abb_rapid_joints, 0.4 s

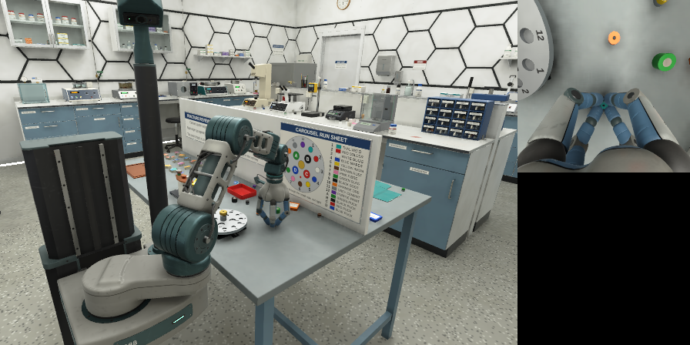R joints -58 -51 35 85 0 61 66, -4 561 872, 0 0 -100, 72 70 0, 10, tips 0 -15 157, 14 0 157, 0 15 157, -15 0 157. Torso joints 536. Base. Camera 716 -127 1407, -72 61 -33, 65 76 2
MoveAbsJ [-58.5,-51.2,34.7,84.7,-0.1,60.6,65.5], vmax, fine, tool0;
g_MoveTo 10.4;
Set_thumb [0.0,-14.5,156.7];
Set_index [14.3,0.0,157.3];
Set_middle [0.0,14.9,157.1];
Set_ring [-15.0,0.0,157.2];
Set_torso [535.9];
Set_base [0.0,0.0,0.0];

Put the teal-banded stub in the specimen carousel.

MoveAbsJ [-58.5,-54.4,26.4,88.5,0.7,65.0,70.8], vmax, fine, tool0;
g_MoveTo 0.0;
Set_thumb [0.0,-9.6,154.7];
Set_index [5.6,0.0,152.8];
Set_middle [0.0,6.8,152.9];
Set_ring [-5.7,0.0,152.5];
